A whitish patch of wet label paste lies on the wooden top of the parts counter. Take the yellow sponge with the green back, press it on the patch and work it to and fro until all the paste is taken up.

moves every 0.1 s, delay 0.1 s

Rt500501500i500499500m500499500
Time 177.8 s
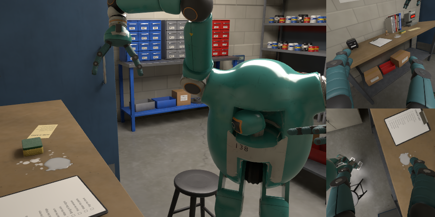C516 R464537495501591458403492479126t500425646i512574647m488574647e524488477 L585564419401512500504529596126t500575645i512426647m488426647e692606447

R498501500500499501500t500505500i500495500m500495500
R496502501500498501500
R492505501501495503500t500504500i500496500m500496500
R487509502502492505500t500502501
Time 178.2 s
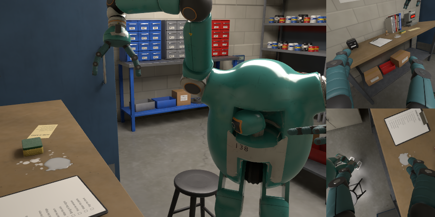C516 R462538495501591459404489475121t500430646i512568647m488568647e523488477 L585564419401512500504529596126t500575645i512426647m488426647e692606447

R482512503502489506500t500511503i500492502m500492502
R478515504503486508500t500503501i500498501m500498501
R475516505503485509500t500511502i500491502m500491502
R475516504503485510500t500498499i500501499m500501499e480506499
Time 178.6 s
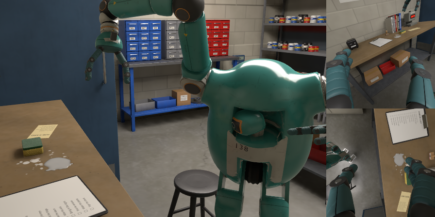C516 R453544497498593462412481457110t500437648i512564648m488564648e516488478 L585564419401512500504529596126t500575645i512426647m488426647e692606447

R475517504504485510500t500505501i500495501m500495501e479510495
R475517504505484510500t500493497i500505498m500505498
R474516505504484510500
R475517505504485509500i500505498m500505498
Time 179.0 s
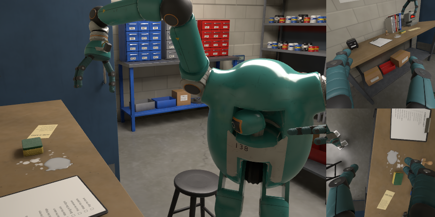C516 R441551499493594467428472436112t500435646i512564647m488564647e508491478 L585564419401512500504529596126t500575645i512426647m488426647e692606447

R475517505505485509500t500497499
R475517504505485510500
R474517504505485510500
R475516505505485509500e485503506
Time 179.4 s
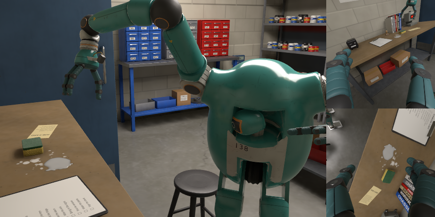C516 R430559501487595472449469419118t500432645i512567646m488567646e500494479 L585564419401512500504529596126t500575645i512426647m488426647e692606447

R475516505505485509500e485503507
R475517505505485509500e485504506
R475517505505485509500
R475517504506485509500
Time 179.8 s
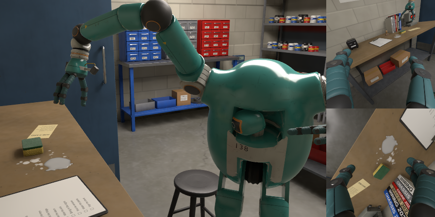C516 R419566503481595475473471408118t500432645i512567646m488567646e493495482 L585564419401512500504529596126t500575645i512426647m488426647e692606447

R475517504506485509500
R475517505506485509500
R475517505506485509500
R476516504506485509500
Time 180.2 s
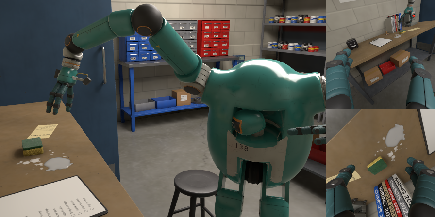C516 R409572505475594478496477403118t500432645i512567646m488567646e488498483 L585564419401512500504529596126t500575645i512426647m488426647e692606447

R476516504506485508500
R475517504506485508500e483507511
R475517505506485508500
R476516505507485508500
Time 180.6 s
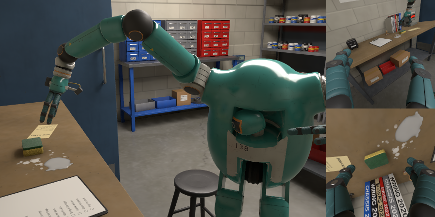C516 R398580507469593480521486403118t500432645i512567646m488567646e481502487 L585564419401512500504529596126t500575645i512426647m488426647e692606447

R479514504506486507500
R482512503505488506500
R487509503504491505500
R491506502503495503500
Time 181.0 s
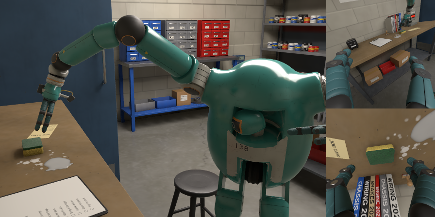C516 R389586509463591482542499409118t500432645i512567646m488567646e474506491 L585564419401512500504529596126t500575645i512426647m488426647e692606447

R495502500501497502500
R499501500
hold
hold
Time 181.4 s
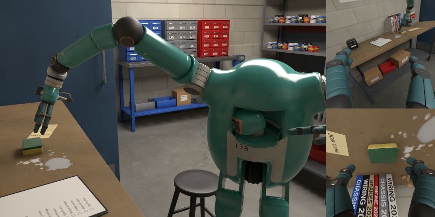C516 R388587509462591482544500410118t500432645i512567646m488567646e473507492 L585564419401512500504529596126t500575645i512426647m488426647e692606447

hold
R499502499
R497505497
R495511495
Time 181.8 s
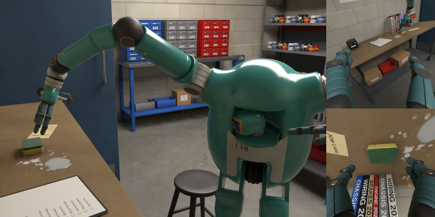C516 R387588508462591482544500410118t500432645i512567646m488567646e473507492 L585564419401512500504529596126t500575645i512426647m488426647e692606447

R493517493
R491522492500499500500
R491526492500498500500t500506500i500495500m500495500
R493525494t500514500i500488500m500488500
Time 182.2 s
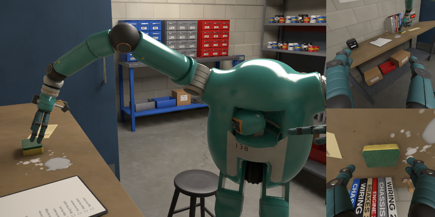C516 R384595505463591481545500411118t500432645i512567646m488567646e470511491 L585564419401512500504529596126t500575645i512426647m488426647e692606447

R496521496i500488500m500488500
R498514498t500509500i500488500m500488500
R499508499t500504500i500488500m500488500
R499504499t500504500i500495500m500495500
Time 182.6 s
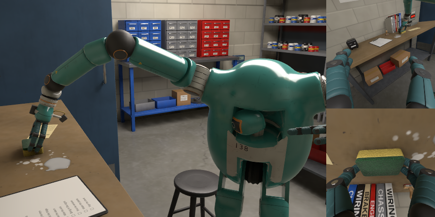C516 R382603504463591481546500411089t500445645i512552646m488552646e466517492 L585564419401512500504529596126t500575645i512426647m488426647e692606447

Rt500505500i500494500m500494500
Rt500508500i500495500
Rt500501500m500495500
Rt500506501i500490500m500491500
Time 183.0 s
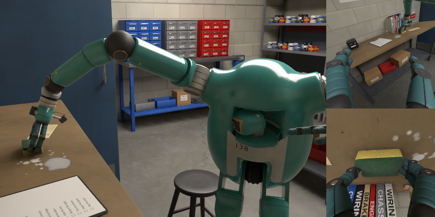C516 R382604503463591481546500411083t500448645i512549646m488548646e466517492 L585564419401512500504529596126t500575645i512426647m488426647e692606447

Rt500510501i500487500m500487500
Rt500512500
Rt500511500i500489500m500489500
Ri500490500
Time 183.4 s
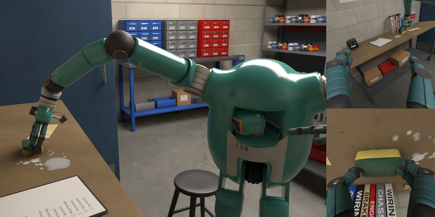C516 R382604503462591481546500411072t500452646i512543646m488541646e466517492 L585564419401512500504529596126t500575645i512426647m488426647e692606447

Rt500506500i500493500m500494500
Rt500504500
R500499500
R501496500t500502500i500496500m500497500
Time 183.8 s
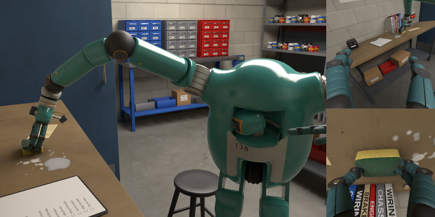C516 R382603503462591481546500411069t500453646i512540647m488539647e466517492 L585564419401512500504529596126t500575645i512426647m488426647e692606447

R504491497t500502500i500497500
R510485491t500501500m500498500
R518483483i500497500e519482488
R527485475500500499500e525480483
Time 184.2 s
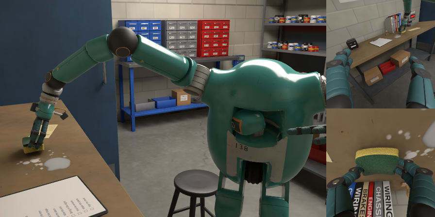C516 R385599501463591481546500411071t500451646i512541647m488539647e469514490 L585564419401512500504529596126t500575645i512426647m488426647e692606447

R533489471t500502500m500499500e530482478
R535493469501500499500i500497500e533485476
R536498468e533489476
R536501468501500498500e532492478
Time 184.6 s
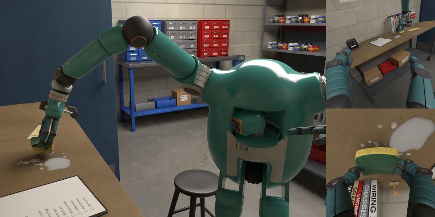C516 R399595488463591482546500411072t500450646i512541647m488539647e481506481 L585564419401512500504528596126t500575645i512426647m488426647e692606447

R532504472i500497500
R526508477
R518508483
R511509490500500499500
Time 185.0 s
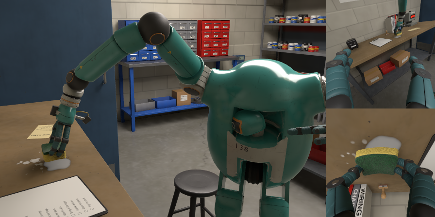C516 R413597476464592482545500411073t500450646i512541647m488539647e495504472 L585564419401512500504529596126t500575645i512426647m488426647e692606447

R505507496
hold
hold
hold
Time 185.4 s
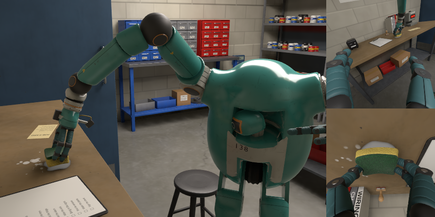C516 R414599475465592482545500411073t500450646i512541647m488539647e495505471 L585564419401512500504529596126t500575645i512426647m488426647e692606447

R500506501
R500511501
R500515500
R499515498
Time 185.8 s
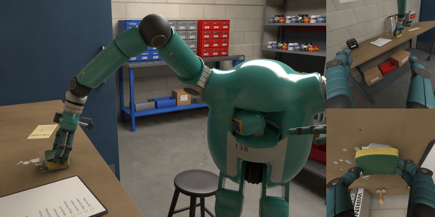C516 R414602475465592482545500411074t500450645i512541647m488540647e493506471 L585564419401512500504529596126t500575645i512426647m488426647e692606447

R495511490
R490507480i500497500
R487505474499500501500
R489504475
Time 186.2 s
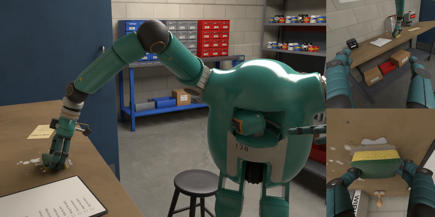C516 R410605469464592482545500411075t500448645i512541647m488540647e493511468 L585564419401512500504529596126t500575645i512426647m488426647e692606447

R500503487e502501498
R514503501500500499500
R528503512500500498500
R537503518
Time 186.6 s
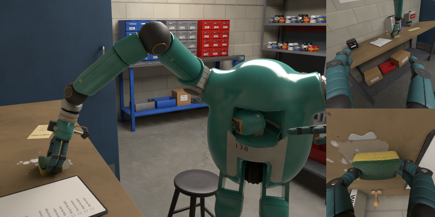C516 R415605468464592482545500411075t500448645i512541647m488541647e495508468 L585564419401512500504529596126t500575645i512426647m488426647e692606447

R534503517501500499500e517486501
R524502513e515498494
R504503506e503506494
R485503499e490511497
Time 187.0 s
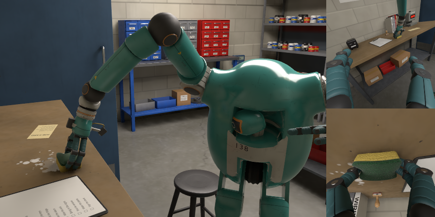C516 R424605473465592482545500411076t500448645i512541647m488541647e501505468 L585564419401512500504528596126t500575645i512426647m488426647e692606447

R468503493
R459503488499500500500
R463503489499500501500
R473503495
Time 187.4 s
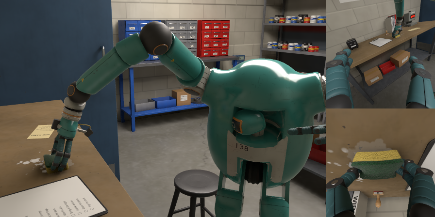C516 R410605469465592482545500411075t500449645i512542647m488541647e493512467 L585564419401512500504529596126t500575645i512426647m488426647e692606447

R491503505
R508503513
R523502522501500499500
R533502527
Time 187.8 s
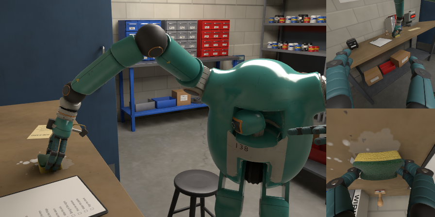C516 R412605474465592482545500411076t500449645i512542647m488542647e492510469 L585564419401512500504529596126t500575645i512426647m488426647e692606447

R530502524e509481509
R520502519e504487508
R501502510e496498504
R484502501e489507501
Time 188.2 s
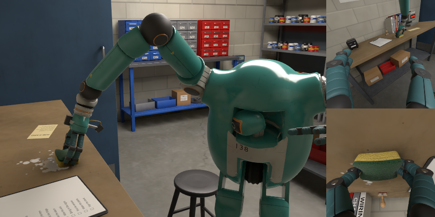C516 R421605481465592482545500411075t500449645i512542647m488542647e495505471 L585564419401512500504529596126t500575645i512426647m488426647e692606447

R469503493e482517499
R460503488500500501500e479521499
R463503490
R473503494499500501500
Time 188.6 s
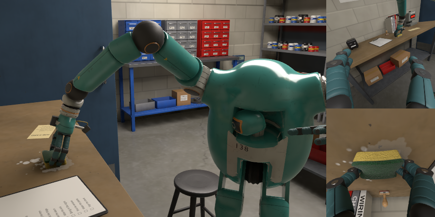C516 R406605478464592482545500411075t500449645i512542647m488542647e487512472 L585564419401512500504529596126t500575645i512426647m488426647e692606447

R493503502
R511502508500500500500
R527502515501500499500
R536502519
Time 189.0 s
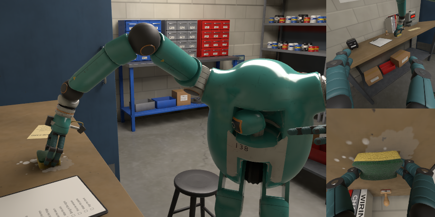C516 R409605480465592482545500411075t500449645i512542647m488542647e488509473 L585564419401512500504529596126t500575645i512426647m488426647e692606447

R533502518501500499500
R524502512
R507502499
R491503487
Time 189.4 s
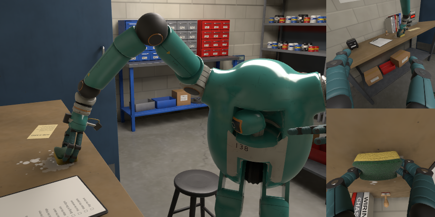C516 R418605485465592482545500411075t500449645i512541647m488542647e492505473 L585564419401512500504529596126t500575645i512426647m488426647e692606447

R476503478
R468503472499500500500
R471503474499500501500
R481503480
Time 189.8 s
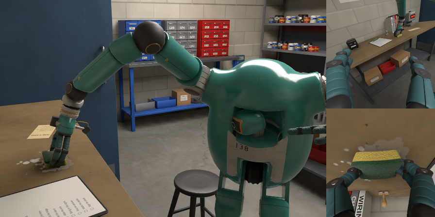C516 R408605476465592482545500411075t500449645i512541647m488541647e490510471 L585564419401512500504529596126t500575645i512426647m488426647e692606447

R498503491e500503498
R514503502e506491502
R529503511500500499500e513483503
R538502516501500498500e516480504
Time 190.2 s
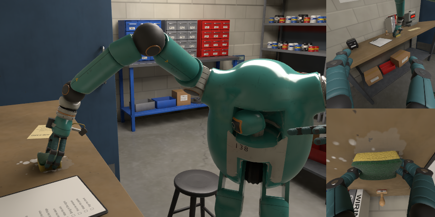C516 R411605475464592482545500411075t500449645i512541647m488541647e491509470 L585564419401512500504529596126t500575645i512426647m488426647e692606447

R535502515
R525503511
R514503506
hold
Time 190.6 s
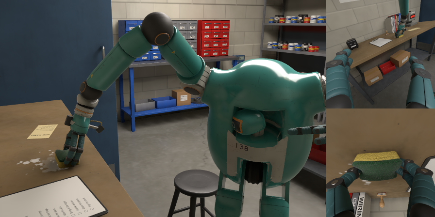C516 R422605480465592482545500411075t500449645i512541647m488541647e496504471 L585564419401512500504529596126t500575645i512426647m488426647e692606447

hold
hold
R501498501
R498493502
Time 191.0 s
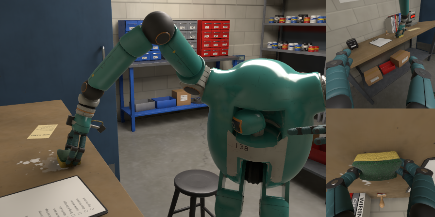C516 R422605480465592482545500411075t500449645i512541647m488541647e497503471 L585564419401512500504529596126t500575645i512426647m488426647e692606447

R490486506
R481482510
R470482517500500501500
R460486522
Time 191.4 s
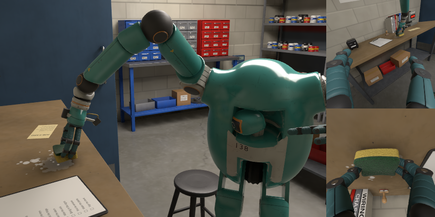C516 R417599483465592482545500411075t500449645i512542647m488541647e496503473 L585564419401512500504529596126t500575645i512426647m488426647e692606447

R454491526499500501500e465508521
R452497527499500502500
R453503527499500502500
R456508525
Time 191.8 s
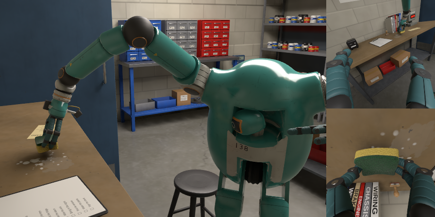C516 R395596496464591482545500411075t500449645i512542647m488541647e478509483 L585564419401512500504529596126t500575645i512426647m488426647e692606447

R464513521499500501500
R474516515
R486514508
R495511503500500501500
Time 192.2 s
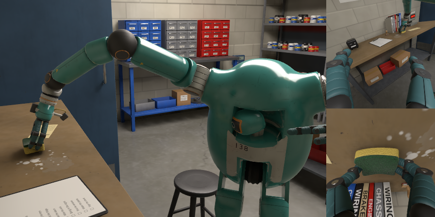C516 R383602503463591481545499411075t500449645i512542647m488540647e468516489 L585564419401512500504529596126t500575645i512426647m488426647e692606447

R499506500
hold
hold
Rt500502500i500499500m500499500
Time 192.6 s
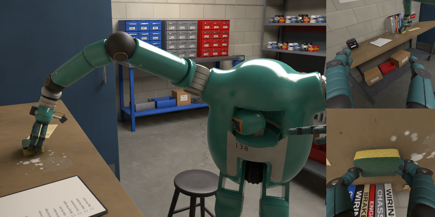C516 R383603503463591481545500411075t500449645i512542647m488541647e467518490 L585564419401512500504529596126t500575645i512426647m488426647e692606447

Rt500496501i500507501m500508501
R500501500t500490500i500517500m500517500
Rt500489500i500518499m500519499
Rt500491500i500515499m500515499
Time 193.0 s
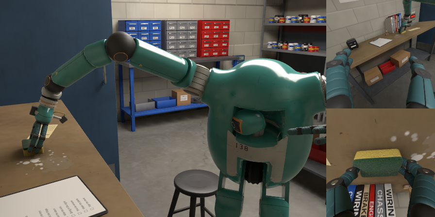C516 R383604503463591481545500411097t500441646i512555648m488555647e467518490 L585564419401512500504529596126t500575645i512426647m488426647e692606447

Rt500495500i500507499m500508499
Rt500499500m500503500
hold
hold
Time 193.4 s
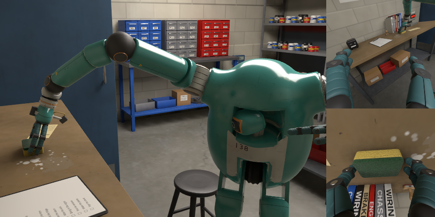C516 R383604503463591481545500411108t500437646i512562647m488563647e467518490 L585564419401512500504529596126t500575645i512426647m488426647e692606447

hold
R500498500t500492500i500507500m500507500
R501494500t500490501i500508501m500508501
R503487501i500508500m500508500
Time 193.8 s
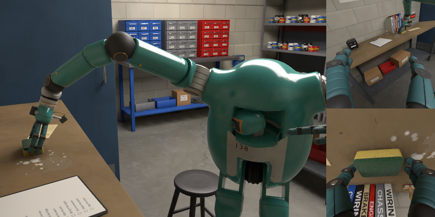C516 R383603503463591481545500411120t500430646i512568647m488568647e467517490 L585564419401512500504529596126t500575645i512426647m488426647e692606447

R506479502t500495500i500506500m500506500
R511471502t500497499
R516463503
R521460503e524472496
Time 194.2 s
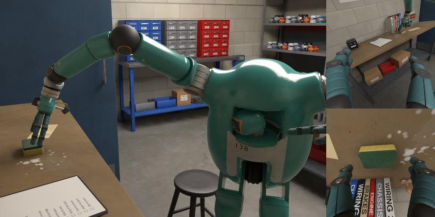C516 R387590504463591481545500411126t500425646i512574647m488574647e473510488 L585564419401512500504529596126t500575645i512426647m488426647e692606447

R525461503
R525467504
R522473503
R517482502
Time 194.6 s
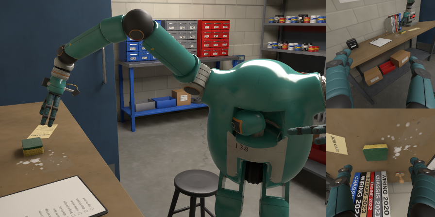C516 R398576506462591481545500411126t500425645i512574647m488574647e483500486 L585564419401512500504529596126t500575645i512426647m488426647e692606447

R511489501
R506494501
hold
hold
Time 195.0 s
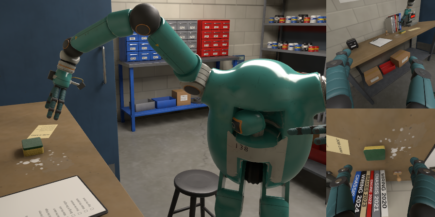C516 R401572506463591481545500411126t500425645i512574647m488574647e487497486 L585564419401512500504529596126t500575645i512426647m488426647e692606447

hold
hold
hold
hold
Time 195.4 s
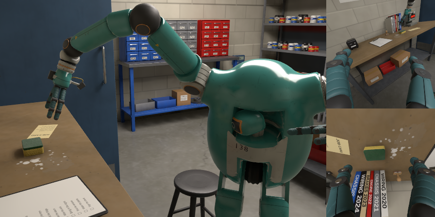C516 R401572506463591481545500411126t500425645i512574647m488574647e487498486 L585564419401512500504529596126t500575645i512426647m488426647e692606447

hold
hold
hold
hold
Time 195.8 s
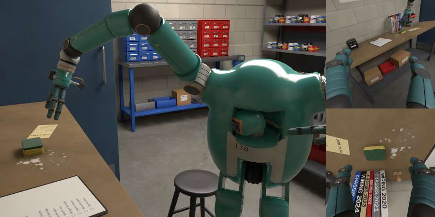C516 R401572506463591481545500411126t500425645i512574647m488574647e486498486 L585564419401512500504529596126t500575645i512426647m488426647e692606447

hold
hold
hold
hold
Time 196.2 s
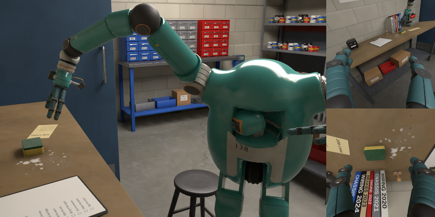C516 R401572506463591481545500411126t500425645i512574647m488574647e486498486 L585564419401512500504529596126t500575645i512426647m488426647e692606447

hold
hold
hold
hold
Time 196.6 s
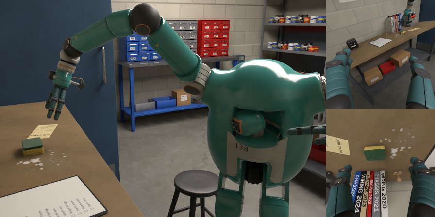C516 R401572506463591481545500411126t500425645i512574647m488574647e486498486 L585564419401512500504529596126t500575645i512426647m488426647e692606447

done
